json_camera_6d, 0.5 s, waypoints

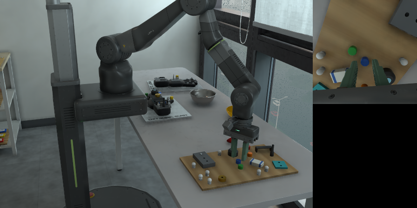R 294 183 1197, 1 94 35, -75 -23 62, 28. Base. Camera 637, 0 -94 -35
{"arm": {"position": [0.294, 0.183, 1.197], "rotation": [-0.657, 0.270, -0.704, -0.754, -0.227, 0.617], "gripper": 0.028}, "base": [0.000, 0.000, 0.000]}

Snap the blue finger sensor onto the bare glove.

{"arm": {"position": [0.294, 0.198, 1.203], "rotation": [-0.664, 0.268, -0.698, -0.748, -0.228, 0.623], "gripper": 0.028}, "base": [0.000, 0.000, 0.000]}
